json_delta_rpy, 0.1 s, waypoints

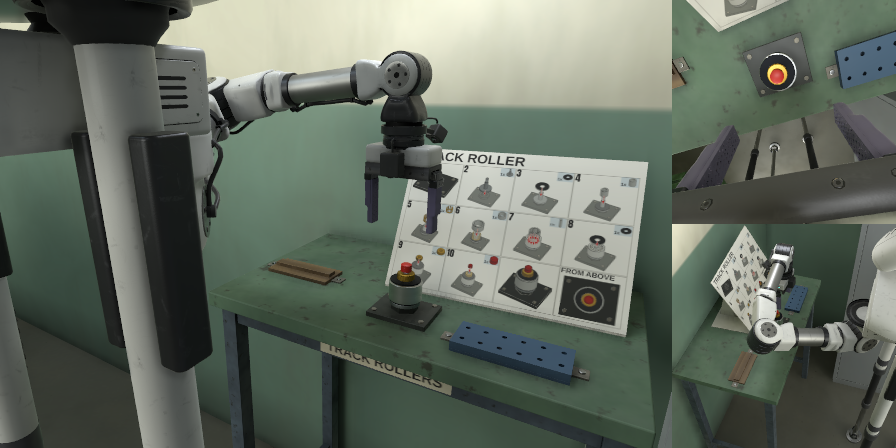R 573 -162 183, 1 -1 -100, -8 -100 1, 97. Base. Camera -85 -439 387, 82 50 -29, 52 -85 0

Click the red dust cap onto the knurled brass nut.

{"arm": {"position": {"x": -3.9, "y": 0.1, "z": 5.0}, "rotation": {"roll": 0.5, "pitch": 0.2, "yaw": 0.2}, "grip": 1.00}, "base": {"forward": -0.2, "left": -0.1, "turn_left": 0.0}}
